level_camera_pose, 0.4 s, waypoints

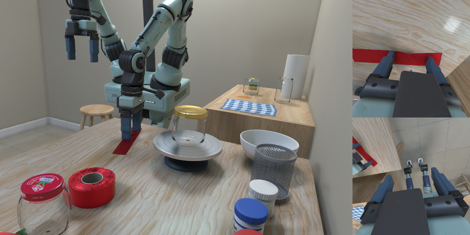R -327 70 882, 0 100 0, -91 0 41, 94. L -128 286 748, 0 100 0, 20 0 98, 78. Camera 1050, 2 29 96, 100 -6 0
R418518471500600500409500541094 L468571437500600500520500598078

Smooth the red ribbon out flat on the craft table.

L468571437500600499520501598079
